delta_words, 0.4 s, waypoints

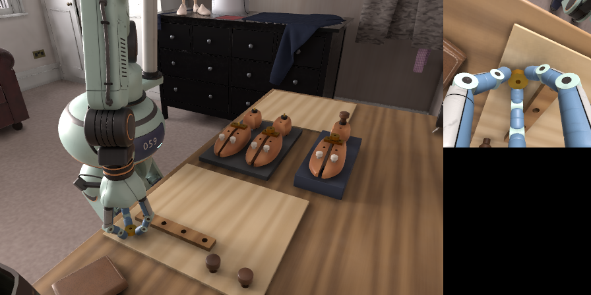R -205 511 534, 0 100 0, 59 0 81, 21, tips 0 -17 146, 17 10 146, -17 9 146. Base. Camera 538, 0 49 87, 100 0 0

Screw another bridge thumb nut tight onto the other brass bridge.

R right 19 up 32 away 32 ccw 13 close 15t500506497i492496496m508496496 B500500500
